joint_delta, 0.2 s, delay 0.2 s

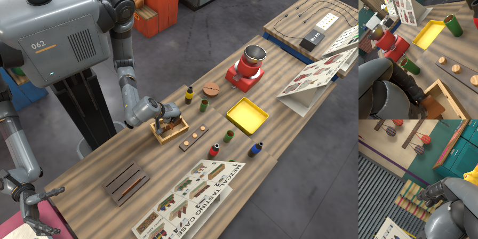R joints -30 12 1 101 -32 33 138, 459 -285 218, 60 79 14, 80 -60 0, 96, tips 17 -13 122, 29 106 123, 6 107 125, -18 107 121. L joints -9 1 -27 112 -44 -115 91, 381 240 131, -9 7 -99, -12 -99 -5, 0, tips 16 -40 123, 24 -54 125, 6 -53 124, -14 -42 56. Torso joints 817. Camera 748 -98 979, -35 38 -86, 63 78 8

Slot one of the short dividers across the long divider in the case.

Rt500500500i500500500m500500500r500500500 L502494477454483521540500t506466481i498519490m500515491r500500500
